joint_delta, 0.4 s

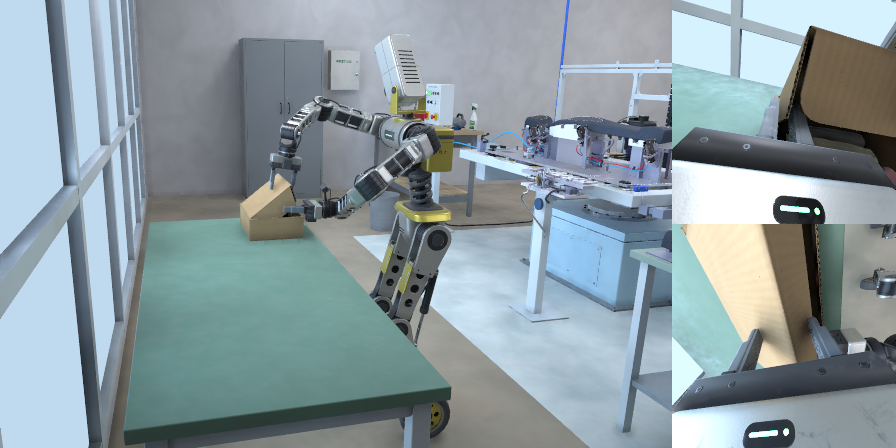R joints 108 4 -116 71 -72 69 -31, 527 7 167, 16 1 -99, -99 -5 -16, 64. L joints 63 31 -111 104 -38 -90 116, 526 118 111, 100 5 6, 5 -100 0, 14. Torso joints 455. Base. Camera 805 2171 580, -21 -95 -25, -98 22 2

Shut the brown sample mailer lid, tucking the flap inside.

R497499500496502502498498 L483507495536484470483500 B500500500
